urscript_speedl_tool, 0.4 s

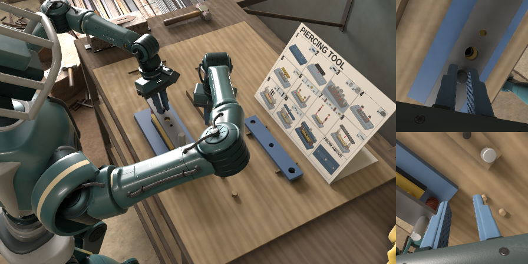R 41 885 793, 0 100 0, 98 0 -18, 29. L -114 929 887, 17 97 -18, -74 1 -67, 14. Base. Camera 1065, 0 76 65, 100 1 0

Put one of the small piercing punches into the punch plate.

speedl(in_tool([0.146, 0.051, 0.095, 0.00, -0.01, 0.25]), a=5) # right
rq_move(187) # right
speedl(in_tool([-0.003, 0.000, 0.014, -0.01, -0.01, 0.00]), a=5) # left
rq_move(189) # left
set_base([0.000, 0.000, 0.000])
